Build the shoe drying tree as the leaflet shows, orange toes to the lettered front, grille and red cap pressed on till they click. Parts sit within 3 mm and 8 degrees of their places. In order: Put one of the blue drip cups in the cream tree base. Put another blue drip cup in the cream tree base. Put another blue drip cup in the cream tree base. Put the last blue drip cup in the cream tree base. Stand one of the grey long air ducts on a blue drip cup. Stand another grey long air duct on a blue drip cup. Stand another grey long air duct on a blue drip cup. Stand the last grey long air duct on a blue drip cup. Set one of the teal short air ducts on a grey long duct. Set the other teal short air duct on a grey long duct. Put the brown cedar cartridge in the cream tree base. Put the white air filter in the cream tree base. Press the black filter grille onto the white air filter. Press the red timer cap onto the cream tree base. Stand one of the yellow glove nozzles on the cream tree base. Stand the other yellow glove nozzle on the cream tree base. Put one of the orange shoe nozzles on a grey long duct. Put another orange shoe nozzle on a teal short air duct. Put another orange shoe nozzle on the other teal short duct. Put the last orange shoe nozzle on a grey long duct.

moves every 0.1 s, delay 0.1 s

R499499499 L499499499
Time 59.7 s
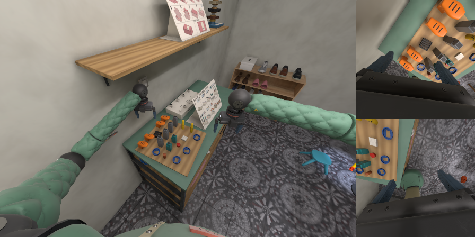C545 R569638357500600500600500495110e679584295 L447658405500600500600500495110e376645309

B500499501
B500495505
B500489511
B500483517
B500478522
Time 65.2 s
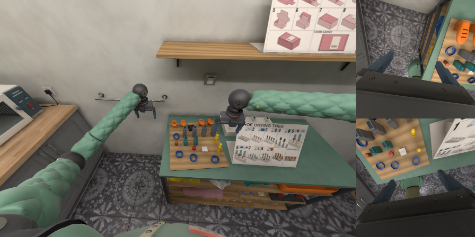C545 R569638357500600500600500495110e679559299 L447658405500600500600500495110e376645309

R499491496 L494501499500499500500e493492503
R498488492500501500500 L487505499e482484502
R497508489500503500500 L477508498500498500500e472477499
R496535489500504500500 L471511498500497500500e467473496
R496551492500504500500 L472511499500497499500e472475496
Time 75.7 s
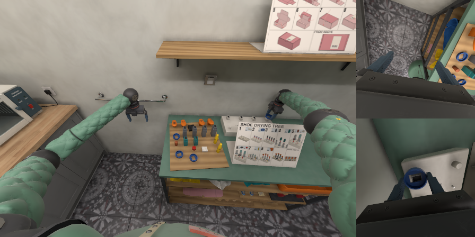C545 R696687439500600499498499400056e646591328 L431665404500600500600500501110e356631303

hold
hold
hold
R494496494
R493497493
R492499493
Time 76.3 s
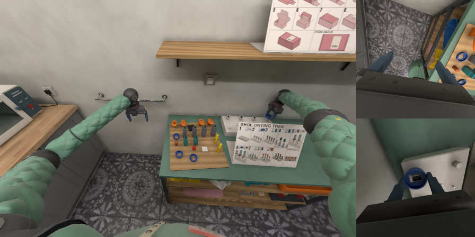C545 R695687439500600499498499400056e647591327 L431665404500600500600500501110e357631303

R494502494
R496505495
R496505494
R496495495501500499500
hold
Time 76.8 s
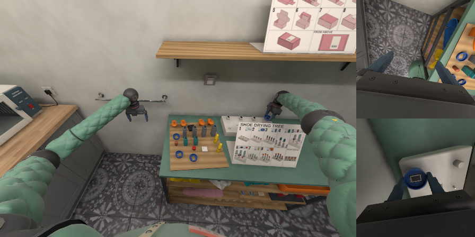C545 R694691439500600499498499400056e647593327 L432665404500600500600500501110e357632303

hold
hold
R497495494500500500500
hold
hold
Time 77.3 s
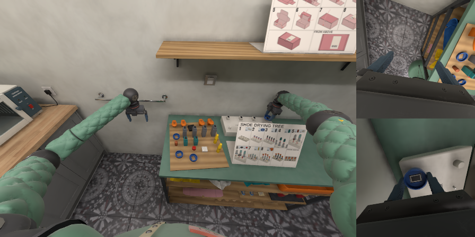C545 R694689438500600500498500400056e648592326 L431665404500600500600500501110e356631303

R496496495
hold
hold
hold
hold
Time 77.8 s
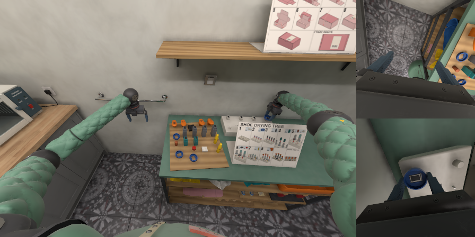C545 R694689438500600500498500400056e648592326 L431665404500600500600500501110e357631303

hold
R497495495
hold
R497499495
R496504495
R496505494
R496503493
